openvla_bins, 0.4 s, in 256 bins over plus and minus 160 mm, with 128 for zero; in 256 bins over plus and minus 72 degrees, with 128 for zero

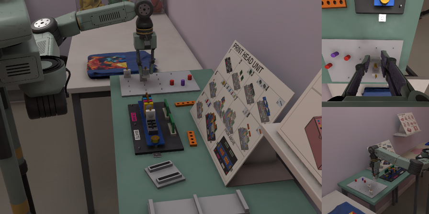R -60 -149 1450, 1 88 47, -99 9 -14, 29. Base. Camera 644, -1 -88 -47

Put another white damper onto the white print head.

144 148 62 128 128 128 42 128 128 128
